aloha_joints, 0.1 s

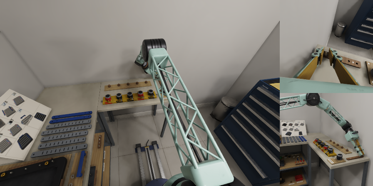R joints -1 71 57 -55 59 -66, 1099 -214 44, 12 -70 -71, -98 -17 0, 23. Torso joints 145. Base. Camera 62 196 780, 72 -13 -68, -17 -99 0
[-0.021, 1.246, 0.989, -0.960, 1.025, -1.148, 0.13, 0.145, 0.000, 0.000, 0.000]

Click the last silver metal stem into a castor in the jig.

[-0.021, 1.245, 0.989, -0.959, 1.026, -1.149, 0.00, 0.145, 0.000, 0.000, 0.000]
